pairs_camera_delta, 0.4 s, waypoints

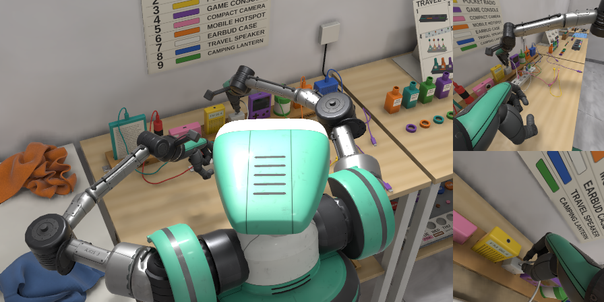R 30 -138 1980, 18 65 74, -35 -66 67, 0, tips 15 38 125, 17 55 126, 6 45 63, -10 43 56, -22 42 51. L -31 51 1657, 54 71 45, -27 65 -71, 11, tips 17 -28 107, 18 -65 108, 7 -43 74, -10 -40 66, -22 -39 60. Base. Camera 1324, 1 -74 -67

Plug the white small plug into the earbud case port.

R: position x=+1 y=+4 z=+3 rotation rx=+0.3 ry=+0.6 rz=+0.1 thumb thumb_x=+5 thumb_y=+21 thumb_z=-8 index index_x=+3 index_y=-22 index_z=-9 middle middle_x=+0 middle_y=+0 middle_z=+1 ring ring_x=+0 ring_y=-1 ring_z=+0 little little_x=+1 little_y=+0 little_z=+0 | L: position x=+0 y=+0 z=+1 grip=+1 thumb thumb_x=+0 thumb_y=+0 thumb_z=+0 index index_x=+0 index_y=+0 index_z=-1 middle middle_x=+0 middle_y=+0 middle_z=+0 ring ring_x=+0 ring_y=+0 ring_z=+0 little little_x=+0 little_y=+0 little_z=+0 | base forward=+0 left=+0 turn_left=+0.0
